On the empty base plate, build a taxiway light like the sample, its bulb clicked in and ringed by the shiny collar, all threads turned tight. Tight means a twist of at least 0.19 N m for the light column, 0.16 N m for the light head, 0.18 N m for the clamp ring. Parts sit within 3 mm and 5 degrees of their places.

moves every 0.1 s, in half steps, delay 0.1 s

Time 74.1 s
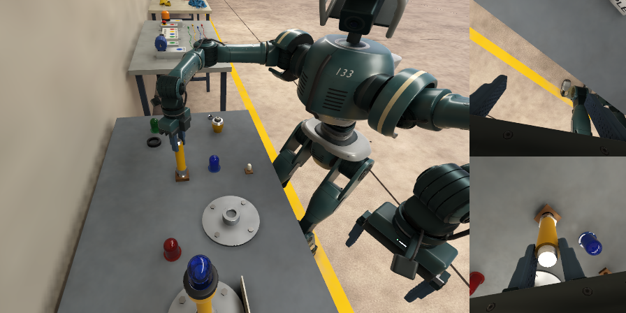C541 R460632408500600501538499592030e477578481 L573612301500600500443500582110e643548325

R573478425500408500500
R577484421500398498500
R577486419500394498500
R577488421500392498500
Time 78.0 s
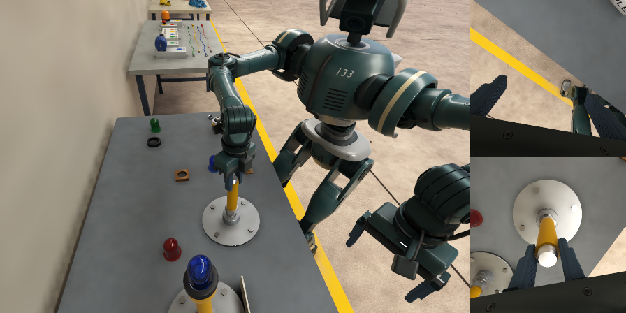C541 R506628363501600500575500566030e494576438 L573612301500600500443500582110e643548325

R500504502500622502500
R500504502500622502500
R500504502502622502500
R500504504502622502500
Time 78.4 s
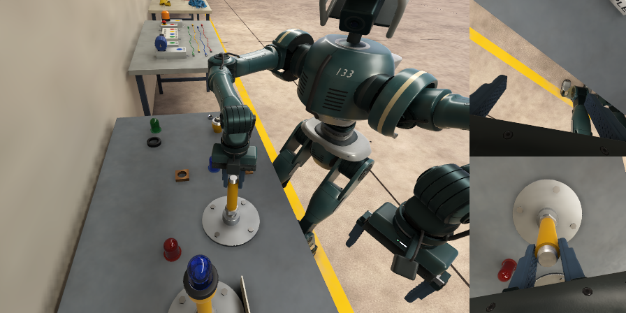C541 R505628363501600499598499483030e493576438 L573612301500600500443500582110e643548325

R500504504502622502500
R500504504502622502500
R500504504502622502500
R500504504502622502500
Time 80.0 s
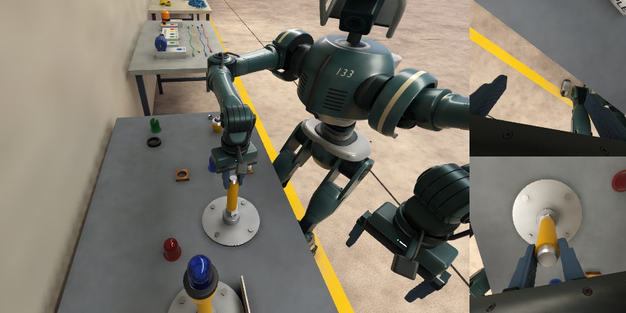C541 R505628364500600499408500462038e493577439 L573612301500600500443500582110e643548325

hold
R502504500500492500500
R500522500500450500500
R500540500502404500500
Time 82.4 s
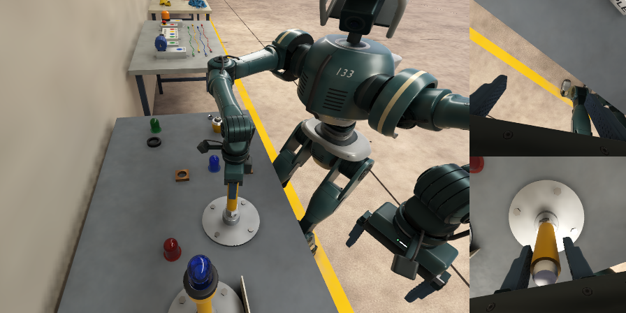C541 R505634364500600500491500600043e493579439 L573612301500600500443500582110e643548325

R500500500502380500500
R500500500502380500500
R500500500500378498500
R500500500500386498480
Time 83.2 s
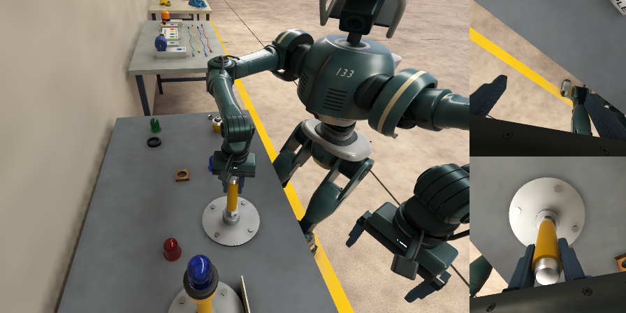C541 R505634364500600500400500504031e493579439 L573612301500600500443500582110e643548325

R500500500500550500500
R500500500500596502500
R500500500500616502490
R498500500500620502500
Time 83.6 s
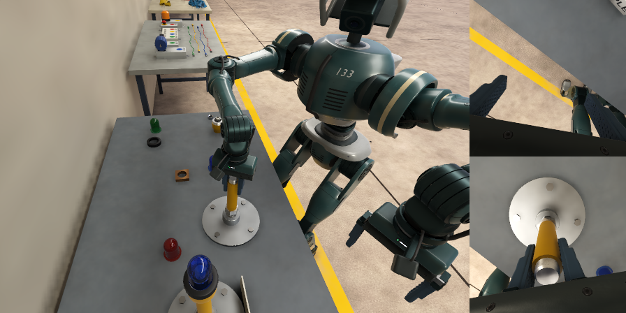C541 R506635364500600500408500539030e493579439 L573612301500600500443500582110e643548325

R498500500500620502500
R496500500500620502500
R496500502500622502500
R496500502500622502500
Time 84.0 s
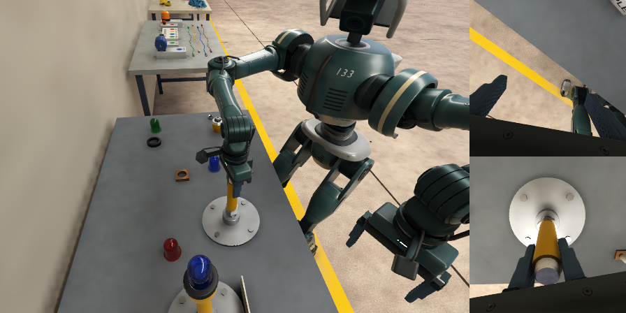C541 R506635364501600500472501596030e493579439 L573612301500600500443500582110e643548325

R496500504502620502500
R496500504502620502500
R496500506502622502500
R496500506502622502500
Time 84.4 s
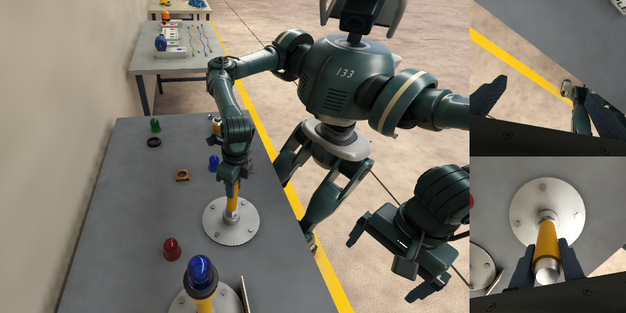C541 R506635363501600499557500582030e493579438 L573612301500600500443500582110e643548325

R496500508502620502500
R498500508502620502500
R498500508504622502500
R500500510504620502500
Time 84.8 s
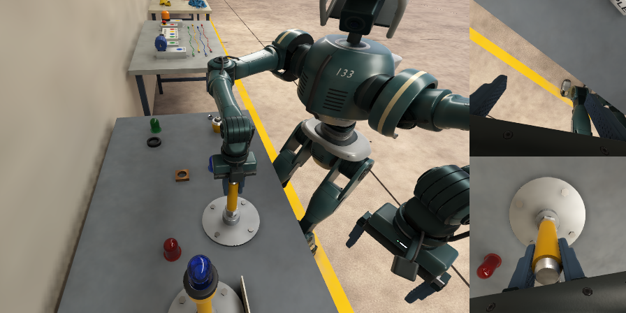C541 R505635363501600498600499507030e493579439 L573612301500600500443500582110e643548325

R500500510502620502500
R502500510502620500500
R502500508502620500500
R502500508502620500500
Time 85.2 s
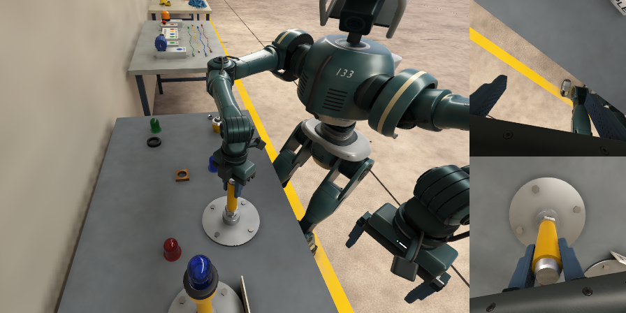C541 R505635363500600499559499419030e493579439 L573612301500600500443500582110e643548325

R504500508502620500500
R504500506502620500500
R504500506502620500500
R504500504502620500500
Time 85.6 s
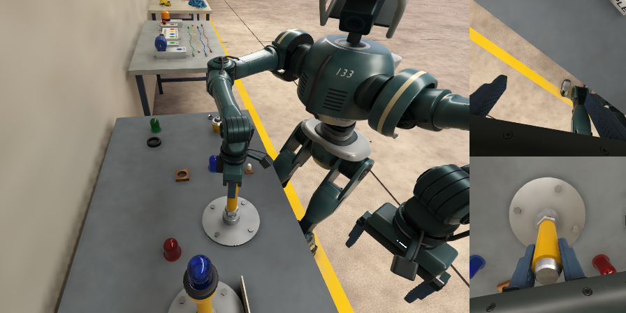C541 R505635364500600499485499401030e493579439 L573612301500600500443500582110e643548325

R504500504502620500500
R504500502500612500500
R502500502500572500500
hold
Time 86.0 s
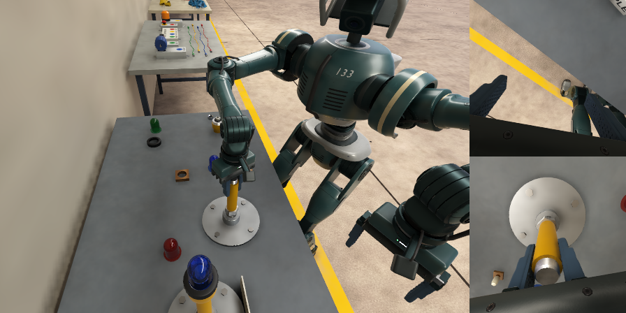C541 R505635364500600499415500448030e493579439 L573612301500600500443500582110e643548325

R502498502500504500500
hold
hold
R502498500500500500513
hold
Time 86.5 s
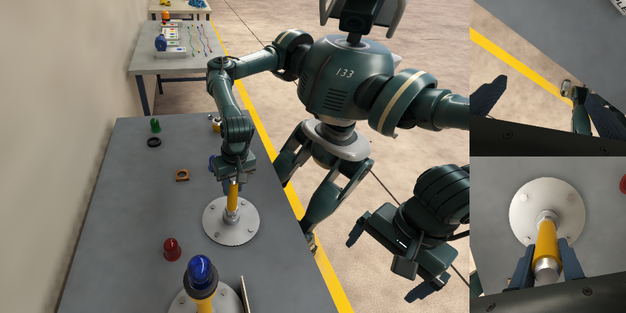C541 R505635364500600499409500458030e493579439 L573612301500600500443500582110e643548325

hold
hold
R498500500500492500500
R498500500502450500500
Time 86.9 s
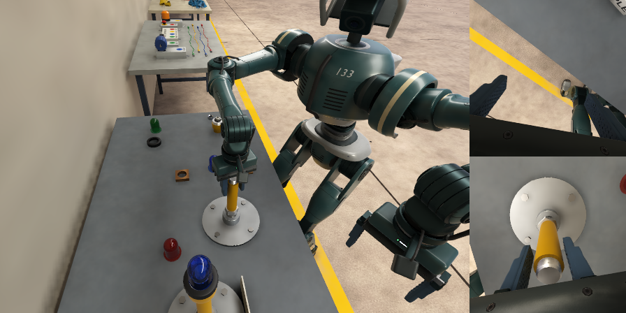C541 R506635364500600500409500459043e493579439 L573612301500600500443500582110e643548325

R500500500502404500500
R502500500500382500500
R500500500500380498500
R498500500500380498500
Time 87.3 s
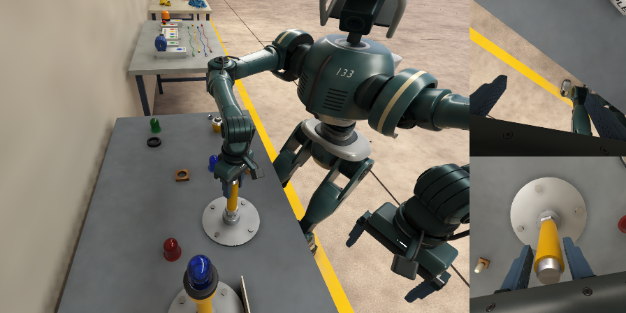C541 R506635364500600500447500415043e493579439 L573612301500600500443500582110e643548325

R500500500500378500500
R500500500500378500500
R500500500500380500500
R500500500500380498500
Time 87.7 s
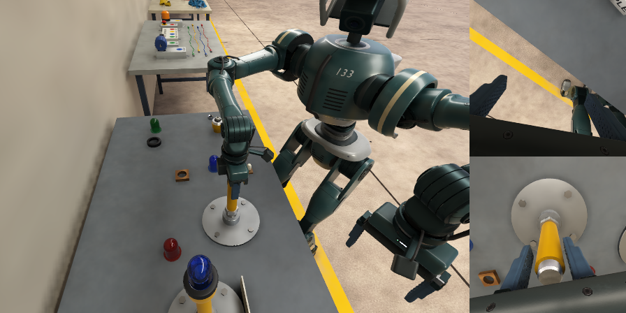C541 R505635364500600500534500406043e493579439 L573612301500600500443500582110e643548325

R500500500500378498500
R500500500500378500500
R500500500500380500500
R500500500502380500500
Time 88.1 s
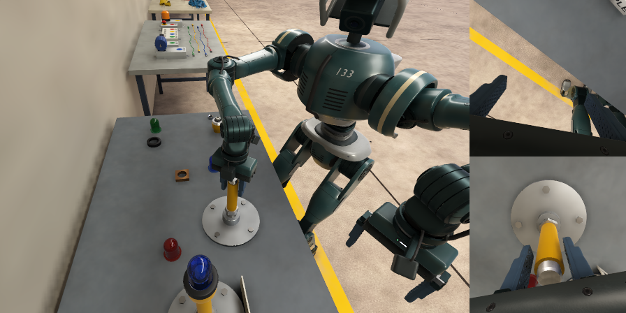C541 R505635364500600500595500468043e493579439 L573612301500600500443500582110e643548325

R500500500502378500500
R500500500500378498500
R500500500500378498500
R500500500500380498500
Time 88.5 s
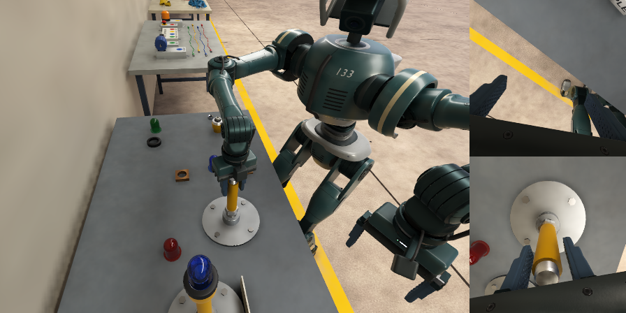C541 R505635364500600500584500554043e493579439 L573612301500600500443500582110e643548325

R502500500500380500500
R500500500500380500500
R500500500502378500500
R498500500502378498500
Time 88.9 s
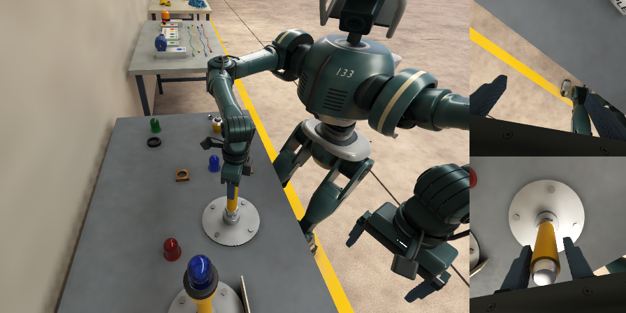C541 R506635364500600500510500599043e493579439 L573612301500600500443500582110e643548325

R500500498500378498500
R500500500500380498500
R500500500500380500500
R500500500500378500500
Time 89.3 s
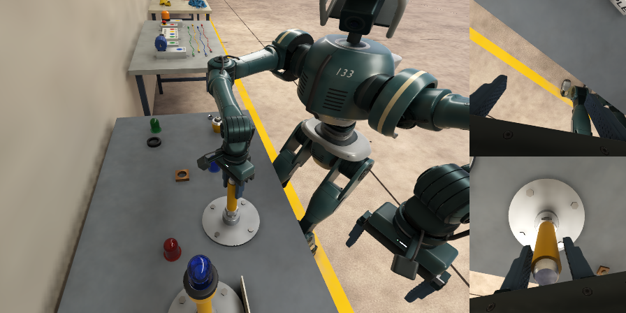C541 R505635364500600500429500570043e493579439 L573612301500600500443500582110e643548325

R500500500500386500480
R500500500502428500500
hold
R500500500500496500500
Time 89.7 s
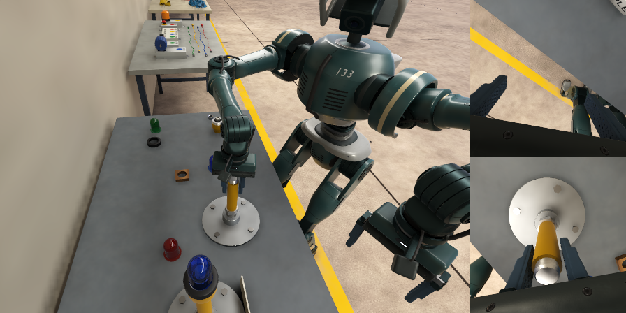C541 R505635364500600500400500502031e493579439 L573612301500600500443500582110e643548325

R500500500500508500500
R500500500500550500500
R500500500500596502490
R500500500500618502500
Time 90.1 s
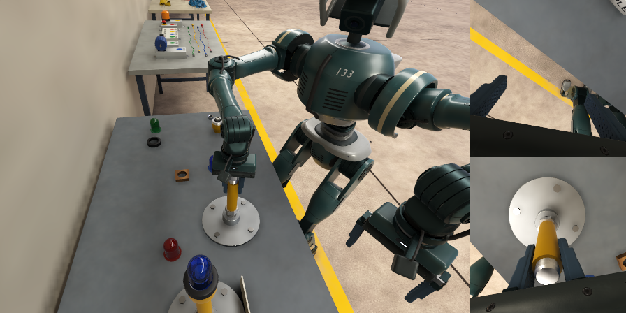C541 R505635364500600500401500515031e493579439 L573612301500600500443500582110e643548325

R498500500500620502500
R498500500500620502500
R498500502500622502500
R496500502500622504500
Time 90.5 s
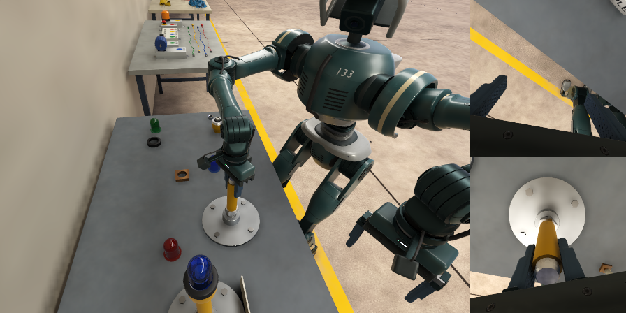C541 R506635364501600500448501586030e493579438 L573612301500600500443500582110e643548325

R496500502500622504500
R496500504502622504500
R496500504502622504500
R496500506502622504500
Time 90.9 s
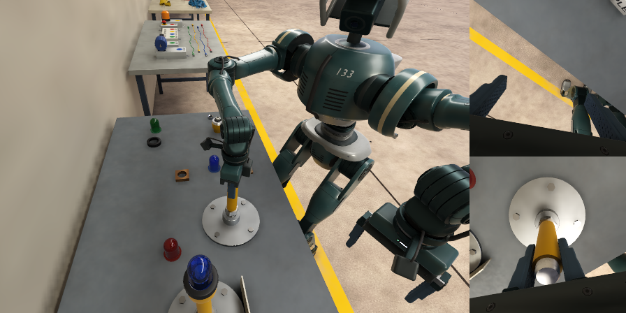C541 R506635363501600499535500594030e493579439 L573612301500600500443500582110e643548325

R496500506502622504500
R496500508502622502500
R498500508504622502500
R498500508504622502500
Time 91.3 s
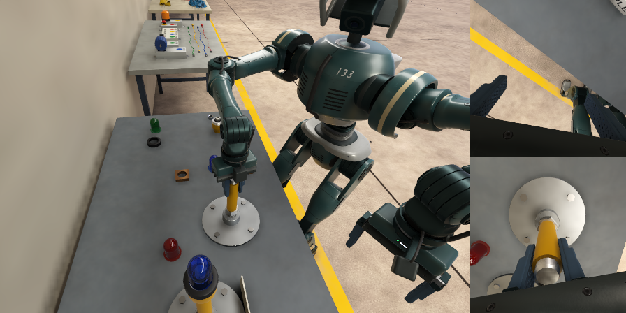C541 R506635363501600498595499530030e493579439 L573612301500600500443500582110e643548325

R500500508504620502500
R500500508504620502500
R500500508504622500500
R502500508504622500500
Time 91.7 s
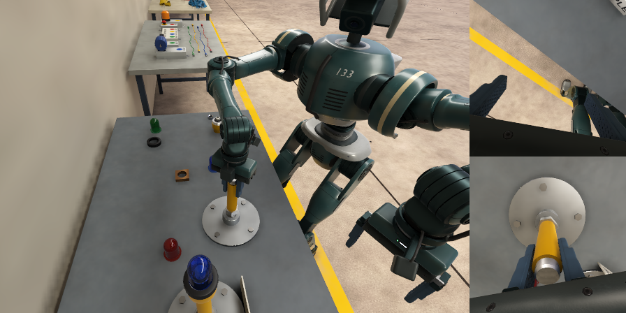C541 R505635363500600498583499444030e493579439 L573612301500600500443500582110e643548325

R502500508502620500500
R504500508502620500500
R504500506502620500500
R504500506502620500500
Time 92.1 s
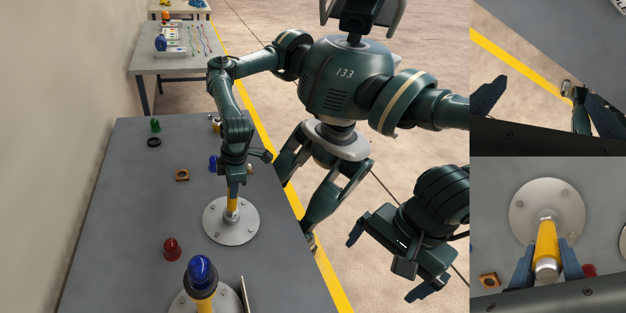C541 R505635364500600499508499400030e493579439 L573612301500600500443500582110e643548325

R504500504502620500500
R504500504502622500500
R504500504500614500500
R502500502500572500500
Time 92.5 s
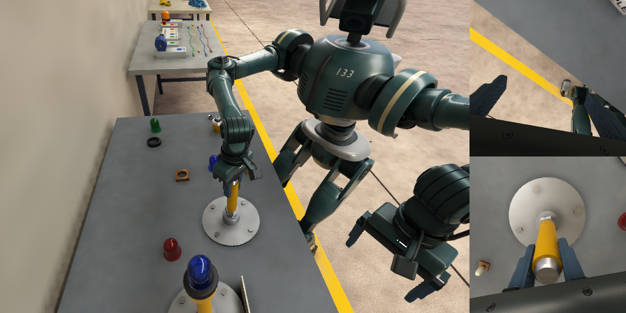C541 R505635364500600499427499432030e493579439 L573612301500600500443500582110e643548325

R502500502
hold
hold
R502500502500500500513
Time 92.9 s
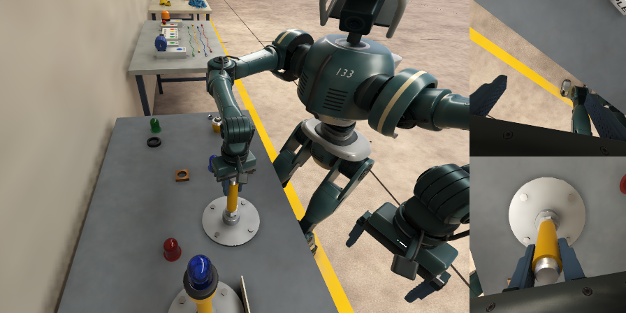C541 R505635364500600500409500458030e493579439 L573612301500600500443500582110e643548325

hold
hold
hold
R500500498500474500500
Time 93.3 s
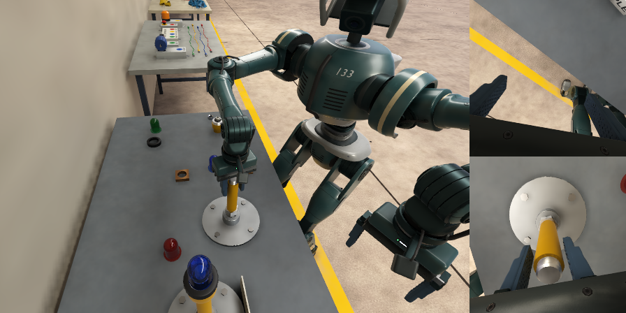C541 R505635364500600500409500458043e493579439 L573612301500600500443500582110e643548325

R500500500502430500500
R500500500502400500500
R500500500500390498500
R500500500500388498500
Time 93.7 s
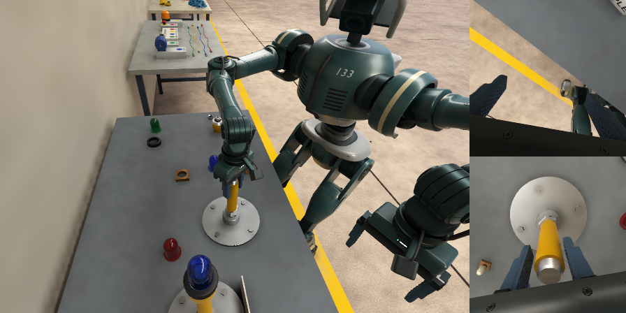C541 R505635364500600500452500412043e493579439 L573612301500600500443500582110e643548325

R500500500500388500500
R500500500500388500500
R500500500500388500500
R500500500500388498500
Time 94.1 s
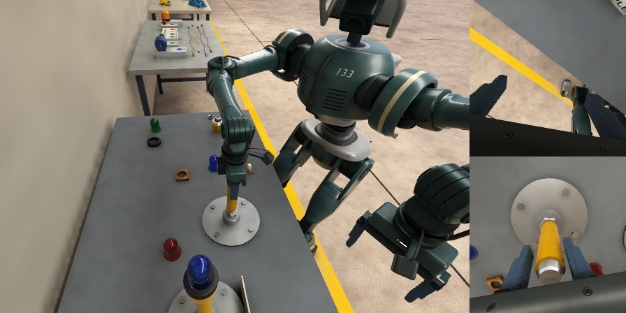C541 R505635364500600500533500406043e493579439 L573612301500600500443500582110e643548325

R500500500502388498500
R500500500500412500480
R500500500500458500500
R498500500500490500500
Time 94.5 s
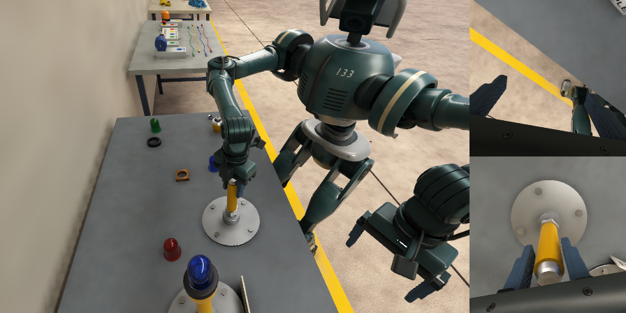C541 R506635364500600500580500440034e493579439 L573612301500600500443500582110e643548325

hold
hold
hold
R498500500500526500490
R498500500500572502500
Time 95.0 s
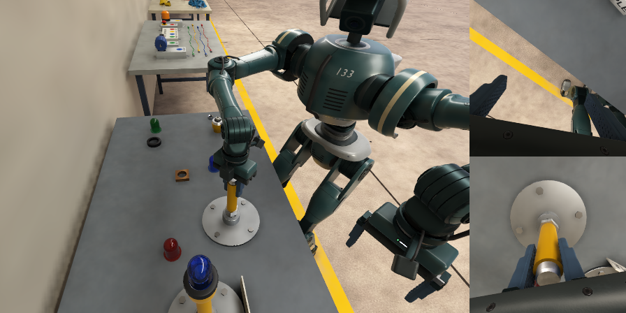C541 R506635364500600500580500440031e493579439 L573612301500600500443500582110e643548325

R498500500500604502500
R496500502500616502500
R496500502500618502500
R496500504500618502500
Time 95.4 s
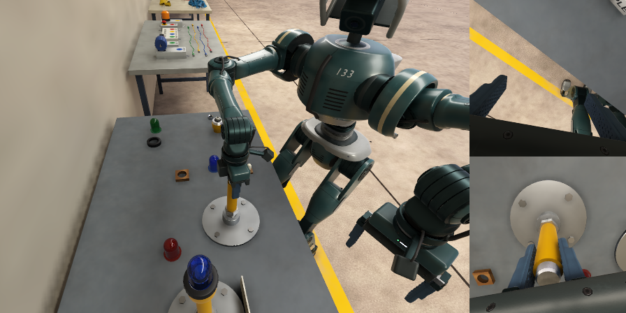C541 R506635364501600500508499400030e493579438 L573612301500600500443500582110e643548325

R496500504500618502500
R496500504502616502500
R496500506502602502500
R496500508502578502500
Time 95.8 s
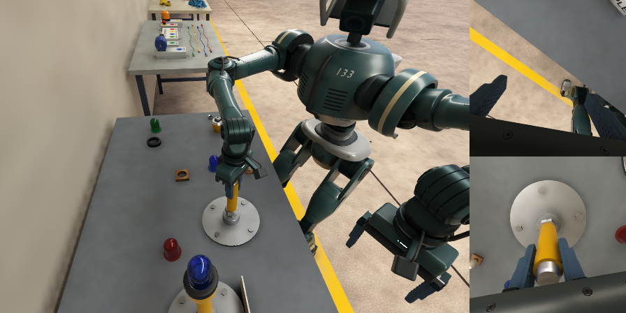C541 R506635363501600499439500421030e493579438 L573612301500600500443500582110e643548325

R496500508502556502500
R496500508502542502500
R496500508502532502500
R498500508502522502500
